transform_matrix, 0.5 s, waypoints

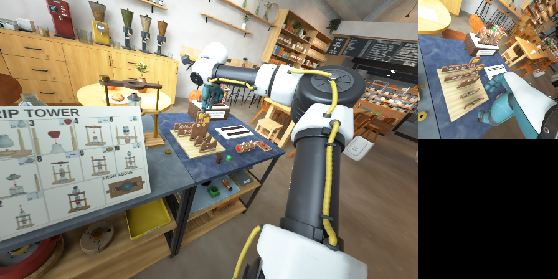R 494 -624 1016, 0 0 -100, 26 -97 0, 54, tips 15 12 124, 24 81 126, 7 81 125, -10 40 66, -21 39 60. Base. Head -57 23. Camera 179 -83 1239, 37 -77 -51, -81 -54 23
matrix: 0.966 0.258 0.002 0.494 0.258 -0.966 0.004 -0.624 0.003 -0.004 -1.000 1.016; gripper: 0.054; thumb: 0.015 0.012 0.124; index: 0.024 0.081 0.126; middle: 0.007 0.081 0.125; ring: -0.010 0.040 0.066; little: -0.021 0.039 0.060
base: 0.000 0.000 0.000
head: -1.000 0.398

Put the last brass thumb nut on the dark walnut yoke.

matrix: 0.721 0.693 -0.001 0.557 0.693 -0.721 -0.002 -0.566 -0.002 0.001 -1.000 0.873; gripper: 0.055; index: 0.024 0.081 0.125; middle: 0.007 0.082 0.125
head: -0.998 0.399
